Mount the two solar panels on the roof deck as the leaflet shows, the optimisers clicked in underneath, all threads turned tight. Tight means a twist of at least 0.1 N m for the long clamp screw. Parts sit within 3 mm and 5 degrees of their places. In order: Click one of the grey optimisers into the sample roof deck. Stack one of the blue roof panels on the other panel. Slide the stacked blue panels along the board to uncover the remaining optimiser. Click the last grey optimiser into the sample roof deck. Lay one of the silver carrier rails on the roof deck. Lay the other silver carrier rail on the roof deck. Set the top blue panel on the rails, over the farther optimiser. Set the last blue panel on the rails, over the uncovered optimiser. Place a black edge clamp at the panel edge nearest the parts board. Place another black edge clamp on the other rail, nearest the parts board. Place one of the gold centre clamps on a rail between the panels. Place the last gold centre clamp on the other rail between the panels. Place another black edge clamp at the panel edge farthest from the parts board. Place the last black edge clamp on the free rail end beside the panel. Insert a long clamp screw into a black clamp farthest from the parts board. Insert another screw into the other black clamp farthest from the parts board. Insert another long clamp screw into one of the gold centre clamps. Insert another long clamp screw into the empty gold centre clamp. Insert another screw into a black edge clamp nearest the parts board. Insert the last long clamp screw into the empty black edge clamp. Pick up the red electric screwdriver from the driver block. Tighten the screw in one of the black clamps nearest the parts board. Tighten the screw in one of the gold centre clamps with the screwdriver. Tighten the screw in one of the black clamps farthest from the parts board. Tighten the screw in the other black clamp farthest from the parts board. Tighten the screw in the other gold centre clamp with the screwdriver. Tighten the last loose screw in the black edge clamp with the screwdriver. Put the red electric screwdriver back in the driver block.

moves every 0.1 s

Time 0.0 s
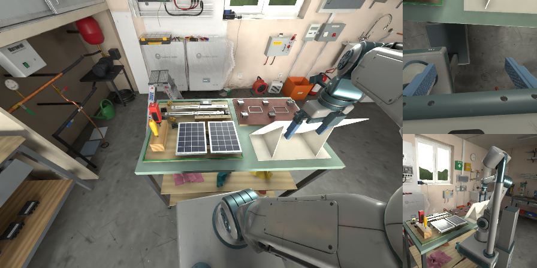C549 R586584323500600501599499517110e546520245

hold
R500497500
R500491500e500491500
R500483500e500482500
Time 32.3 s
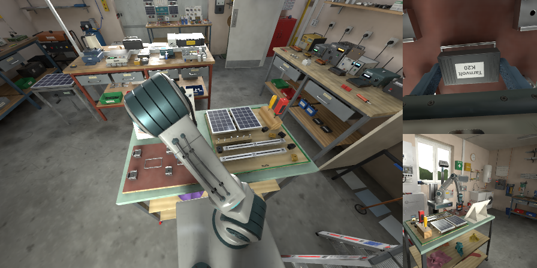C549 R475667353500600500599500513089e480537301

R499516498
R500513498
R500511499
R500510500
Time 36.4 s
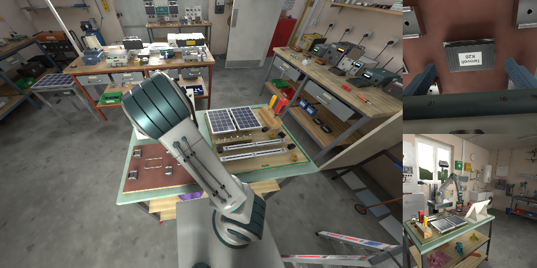C549 R475663352500600500599500514110e481535298

hold
hold
R503500502501499499500
R508499507502497498500
R516498513504495497500
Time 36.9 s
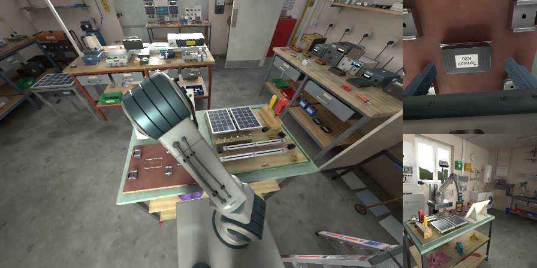C549 R477663354501600502599498517110e481535298

R524497520506492497500e512496510
R532496525507488495500e518494514
R537494531508485494500e521494515
R541492535510483493500e523494514
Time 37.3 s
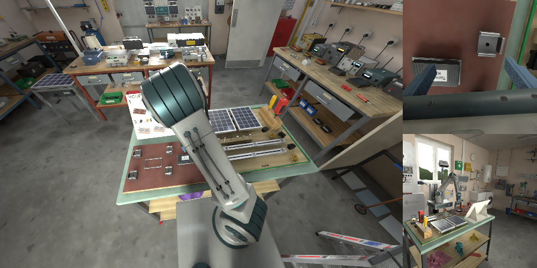C549 R489661364507599512594490531110e487533303

R545489538512481492500e526493513
R548485540513478492500e529491512
R548483540513476491500e532491511
R546480539514475490500e533491508
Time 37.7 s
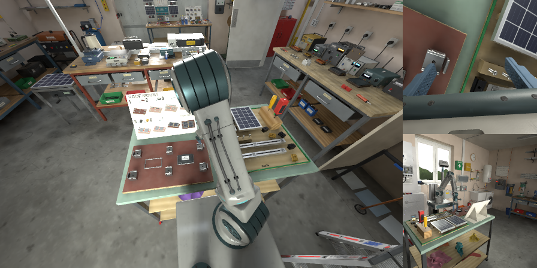C549 R511654382511593535575469558110e500530309

R544478537514474490500e533492505
R541476533514474489500e533492502
R537474529515474489500e532492500
R532473525514474489500e530492497
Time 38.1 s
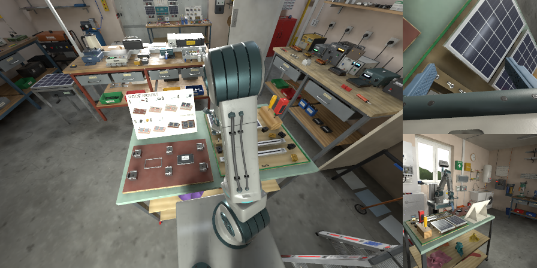C549 R528644396507581558543445572110e514526310

R527473519513474490500
R523475514513476490500
R518477509512479491500
R513479505510481491500
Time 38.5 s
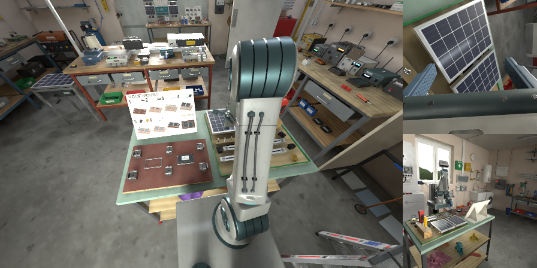C549 R537633402496569572509429569110e525523307

R510483502508484492500
R508486501506487494500e514497493
R506490500505490496500
R504493499503494498500
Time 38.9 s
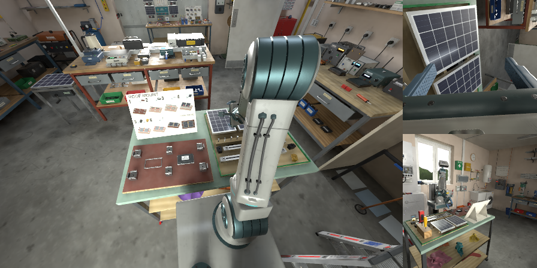C549 R540628402488563576491423563110e530522304

R501497499502497499500
hold
R500500501500500500500
hold
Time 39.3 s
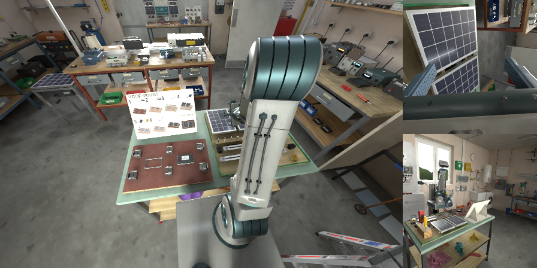C549 R540627402487563577490422562110e531522304

R500500500
R500506499
R500516500
R499527501
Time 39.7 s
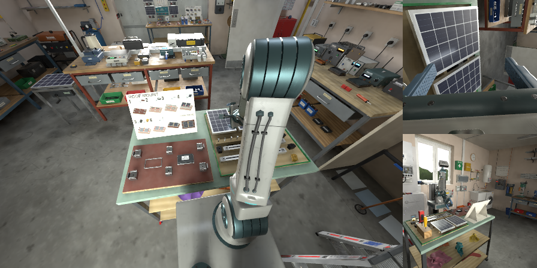C549 R540631402487563577490422562110e530523307

R499536500
R499541500
R499541500
R498538504
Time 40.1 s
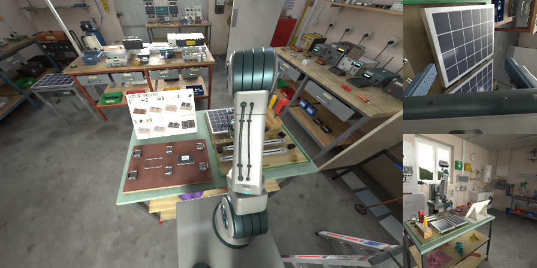C549 R540646402487563577490422562110e527531322

R498532509
R497526513
R497520515
R497516515
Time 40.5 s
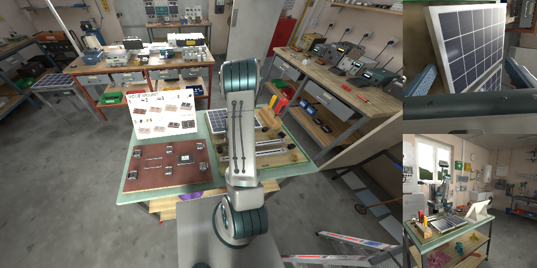C549 R538659408487563577490422562110e525541334

R498513514
R498510513
R499507512502500500500
R499498508507500501500
